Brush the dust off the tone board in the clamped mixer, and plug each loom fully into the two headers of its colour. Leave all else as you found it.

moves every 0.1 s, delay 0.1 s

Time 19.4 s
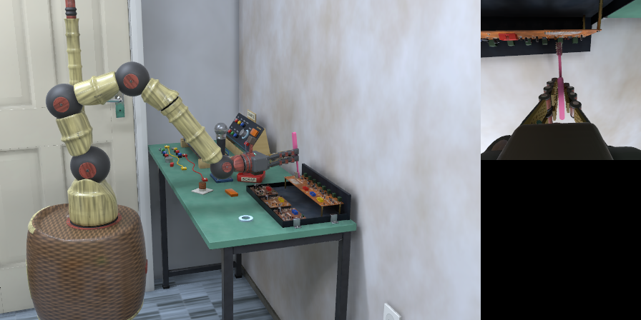C516 R544636748589496546454500589012e412563708

R497510505
R500511499
R506507488
R511504476
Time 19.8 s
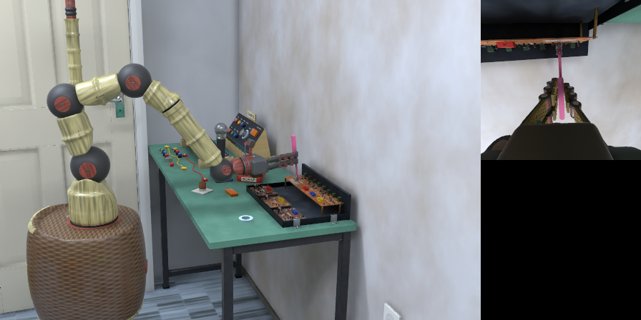C516 R545639747589496546454500589012e414565708

R511504474
R500504497
R485504527
R473504548
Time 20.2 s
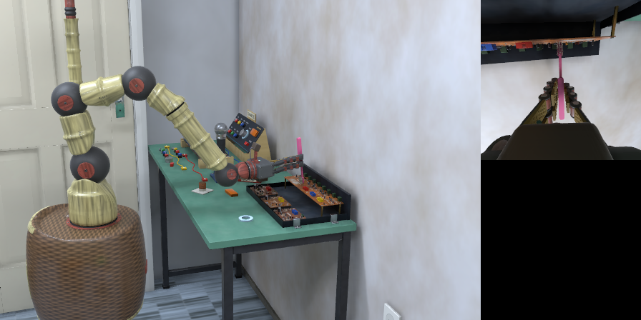C516 R547639744588495546454500589012e415565708

R474504547
R492504513
R512504476501498502500
R524504451
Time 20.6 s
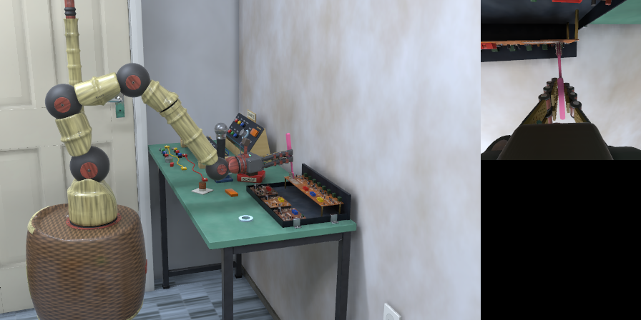C516 R541639755589495546454500589012e414565710

R522504452
R504504486
R485503524
R473503548e484498518
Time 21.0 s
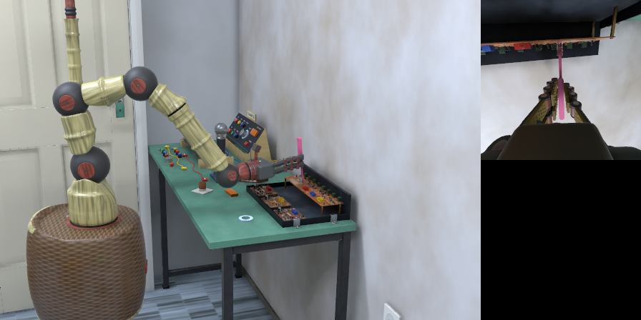C516 R547640744588494547453500588012e416565708

R474503547e487500516
R493503513e499503504
R512503475e511503491
R524503451e519505483
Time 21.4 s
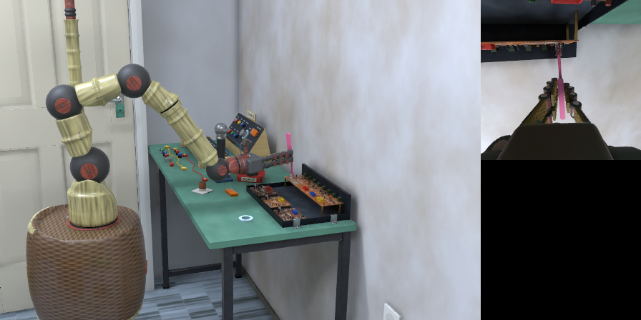C516 R541640756589495546454500589012e414565710

R522503452e517507484
R504503486
R485503524
R473503548
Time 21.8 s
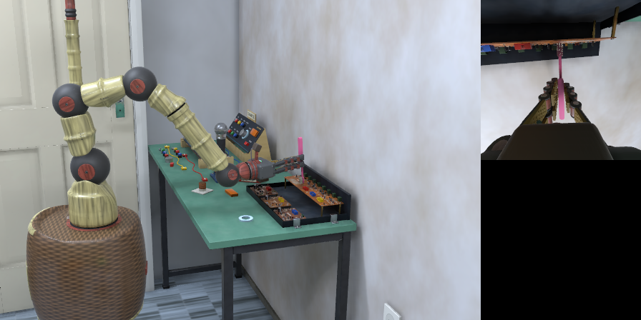C516 R547640744588494547453500588012e416566708

R474503547
R492503513
R512503475
R524503451
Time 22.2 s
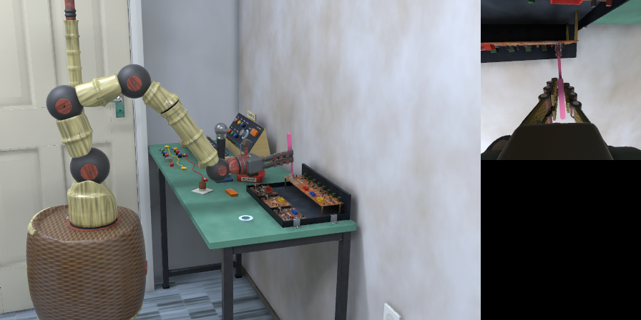C516 R541640756589494546454500589012e415566710

R523503452
R504503486
R487503521
R483502528
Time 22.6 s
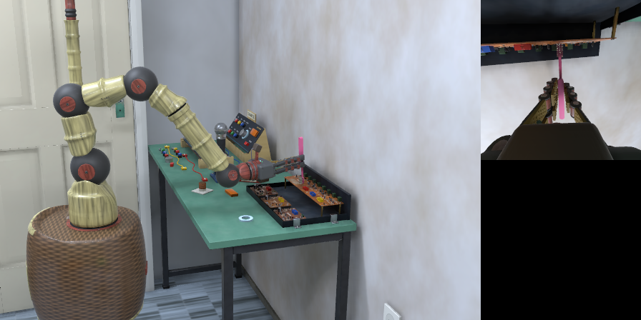C516 R548640744588494547453500588012e417566708

hold
R497502502
hold
R500502496
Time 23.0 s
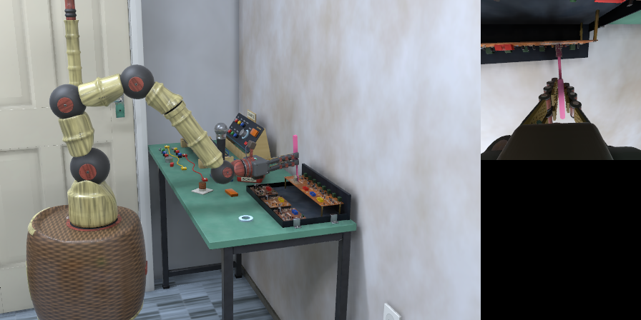C516 R545640750588495546454500589012e415565709

R509502480
R516502468
R505502489
R486502523
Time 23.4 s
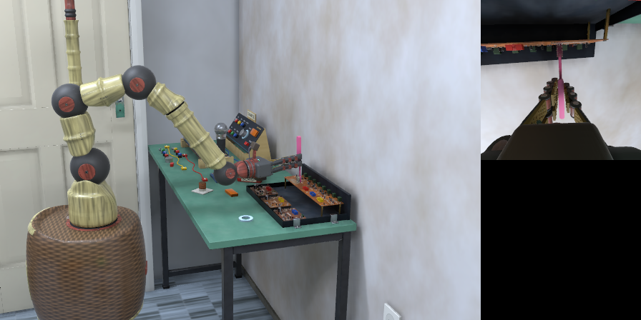C516 R549640743588495547453499588012e418566706

R473502547
R474502546
R493502512
R513502474
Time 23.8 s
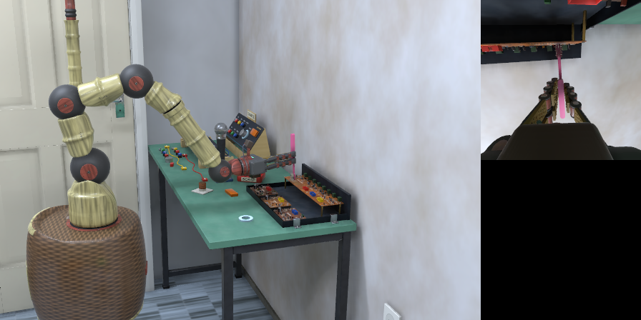C516 R540640758589495546454500589012e414565712

R524502450
R522502453
R504502487
R485501525
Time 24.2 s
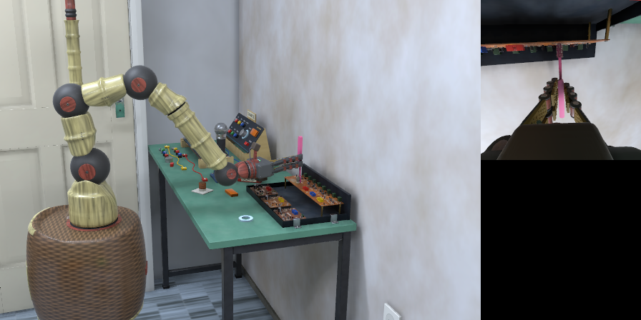C516 R549640742588495547453499588012e419566706

R473501548
R475501546
R493501512
R513501473
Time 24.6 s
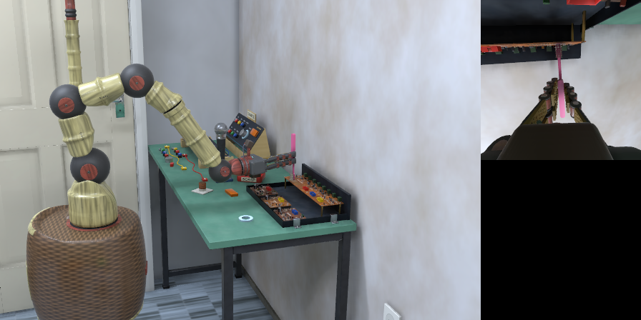C516 R541640758589495546454500589012e414564712

R524501450
R523502453
R504502488
R485501525
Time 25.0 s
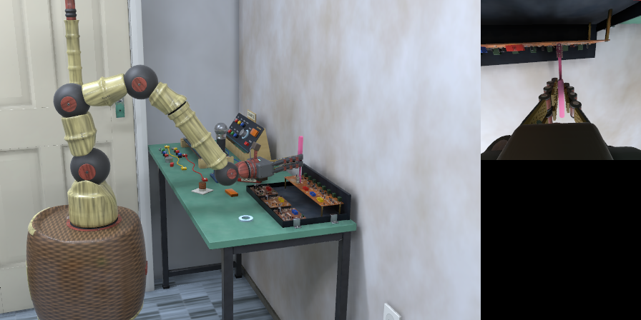C516 R550640743588495547453499588012e420566707

R473501548
R475501546
R493501511
R513501473
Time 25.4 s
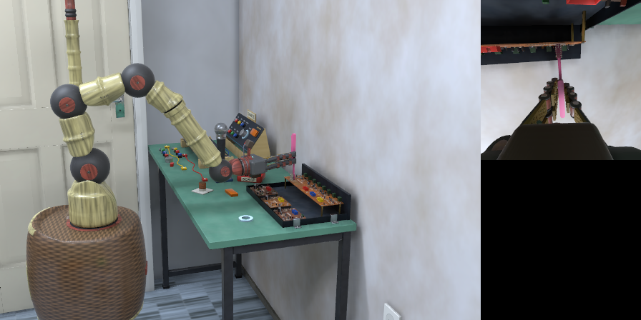C516 R541640759589495546454500589012e415564712

R525502450
R523502453
R505502487
R486501522
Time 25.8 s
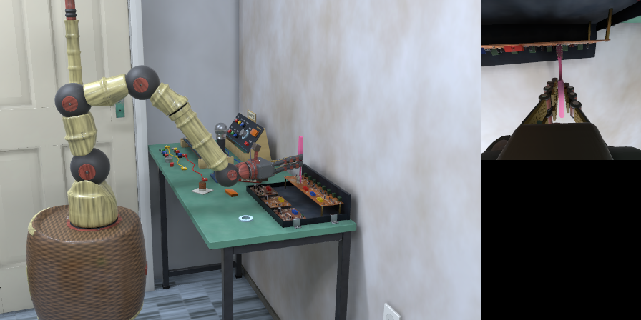C516 R550640743588494547452499588012e420566707

R483501528
R491501514
hold
hold
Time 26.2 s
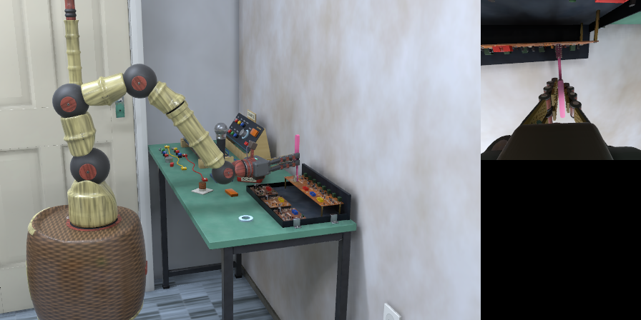C516 R546640751588495546454500589012e418564709

R501502495
R501502494
R496502504
R489502518
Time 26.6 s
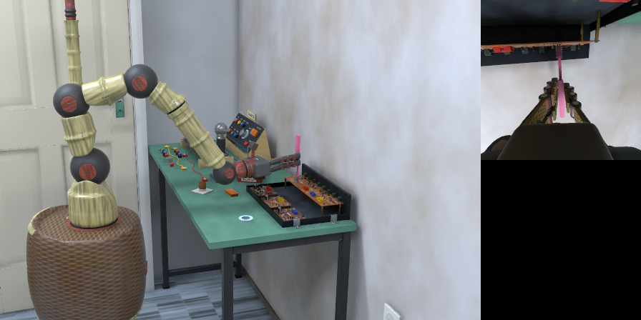C516 R546640750588495547453499588012e418565709

R483502528
R484502527
R495502507
R507502485
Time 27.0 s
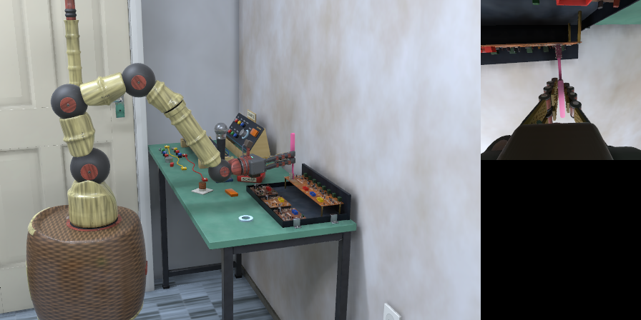C516 R541641759589495546454500589012e415564713

R513502470
R513502471
R502502491
R491502514
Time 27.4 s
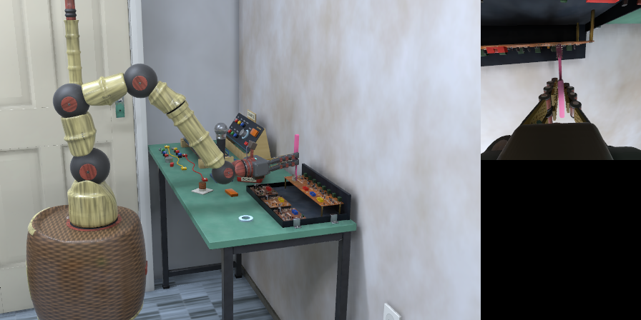C516 R546641750588495547453499588012e418565709

R483502528
R484502527
R494502506
R506502484
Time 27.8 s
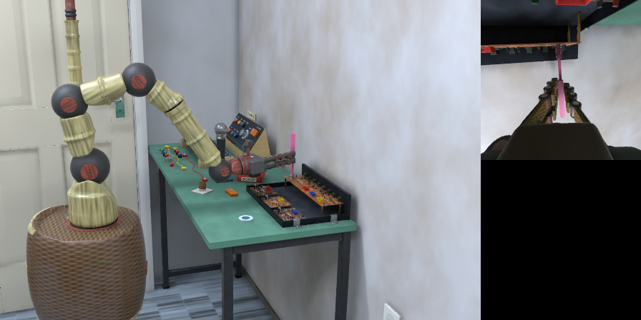C516 R541641759589495546454500589012e416564713

R514502470
R513502471
R502502491
R490502514
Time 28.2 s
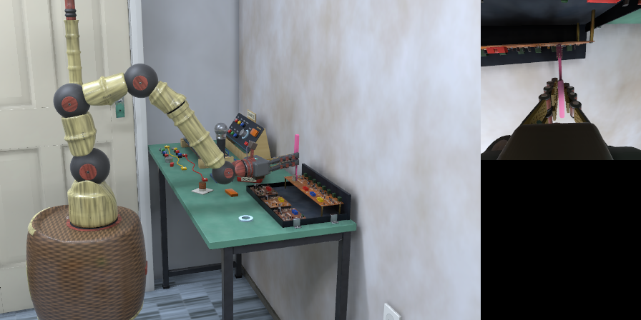C516 R546641751588495547453500588012e419564709

R483502528
R484502527
R495502507
R506503484
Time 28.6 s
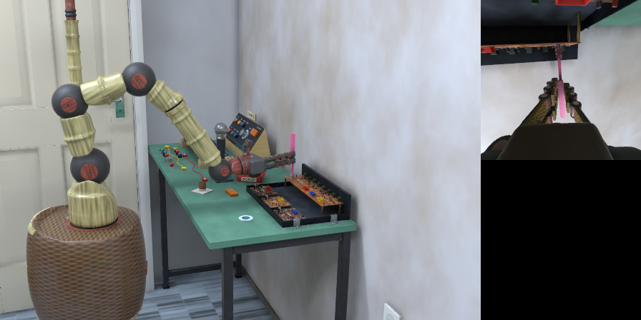C516 R541641759589495546454500589012e416564713

R514502470
R514502469
R506503483
R498503498
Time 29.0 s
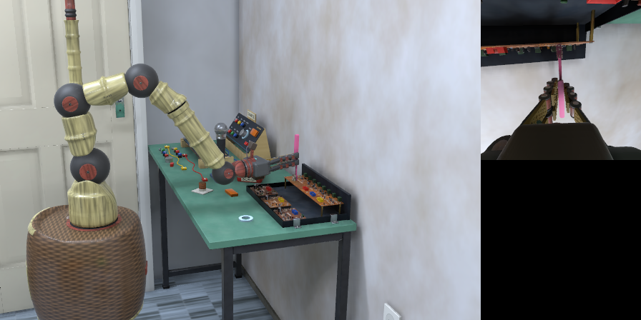C516 R546641750588495547453499588012e419564709

hold
R497502502
hold
hold
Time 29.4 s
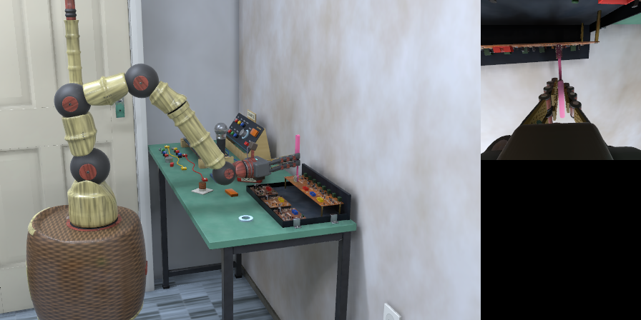C516 R546641750589495546454500589012e419564710

R498496499499499502500
R498489497497498502500
R498482492495496502500
R498479487492495503500
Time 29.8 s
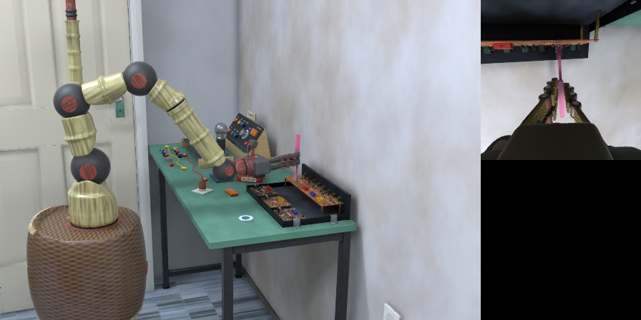C516 R545638750587498549451503587012e416561708

R498482482488493504500
R497485479486491505500
R497489476485490506500
R497491475484491506500
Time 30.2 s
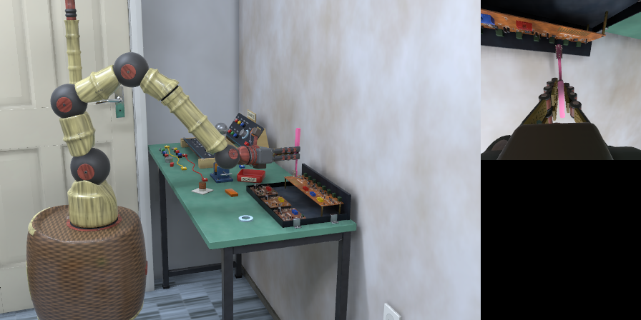C516 R544632742580514558441515579012e411553703

R496493475484491505500
R495493477484491505500
R495494482484491506500
R495496490484490506500
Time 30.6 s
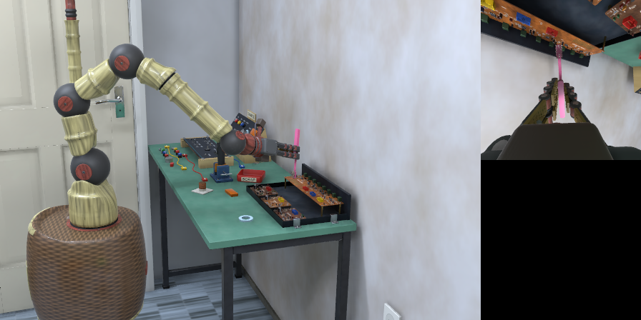C516 R543630733571534562430526566012e409546700

R496499504484490505500
R498502518484490505500
R499504533484491505500
R499506543484491506500
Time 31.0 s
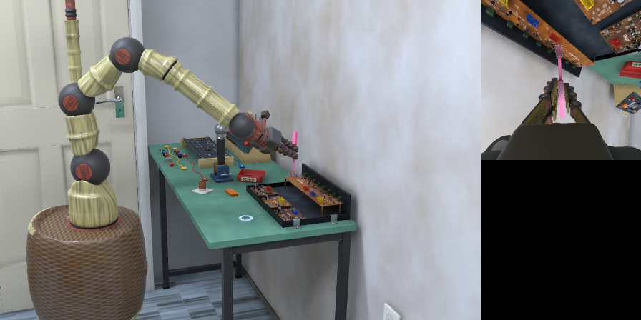C516 R542631739559553561419534548012e412542702

R498507547484491506500
R498507547484490505500
R498508546485490505500
R497508546485490505500
